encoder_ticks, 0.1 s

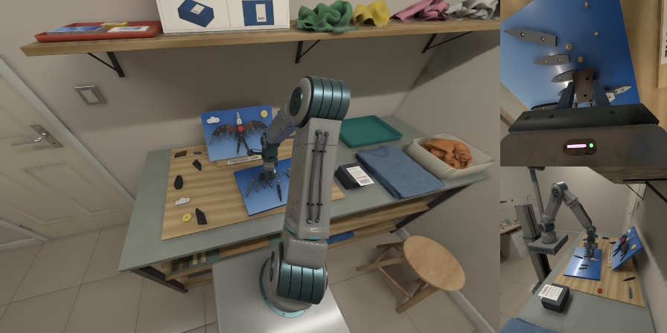R joints 24 34 15 113 -15 35 -73, 513 -90 885, -1 1 -100, 96 -27 -1, 34. Torso joints 531. Base. Head -14 47. Camera 1 130 1542, 66 -17 -73, -25 -97 0
2318,2435,2224,3337,1881,2448,1217,34,531,0,0,2048,1883,2583

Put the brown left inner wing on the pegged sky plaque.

2314,2447,2219,3338,1876,2435,1220,21,531,0,0,2048,1884,2584
